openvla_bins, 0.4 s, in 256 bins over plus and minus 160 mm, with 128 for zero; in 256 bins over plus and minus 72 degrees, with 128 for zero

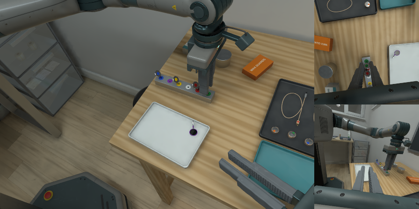R 135 106 423, -59 -43 68, 76 -59 28, 14. L 139 -53 653, 15 57 81, -50 75 -44, 21. Camera 572, -15 -57 -81

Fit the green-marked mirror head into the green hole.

128 128 128 128 128 128 27 129 132 134 128 128 128 0
